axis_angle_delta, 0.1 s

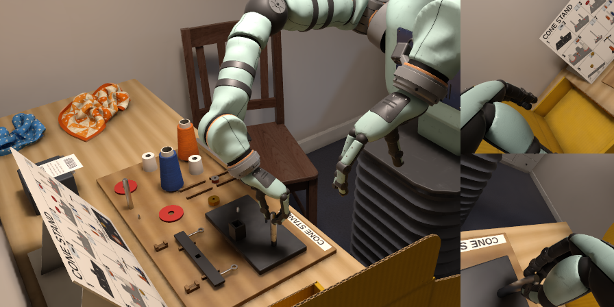R 504 24 107, 0 -1 -100, -51 86 -1, 5, tips 12 29 104, 20 47 105, 5 46 105. L 500 270 359, 0 0 -100, -100 0 0, 81, tips 13 10 103, 18 -89 104, 3 -90 105. Base. Camera 892 671 747, -36 -76 -54, -88 46 -6

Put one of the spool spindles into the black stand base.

right position: -0.1 0.0 0.0; rotation: 0.01 0.01 -1.00 25.0; gripper: 0.0; thumb: 0.2 1.0 -0.3; index: -0.2 -0.9 -0.3; middle: 0.0 -0.6 -0.2
left position: 0.0 0.0 0.0
base: 0.0 0.0 0.0
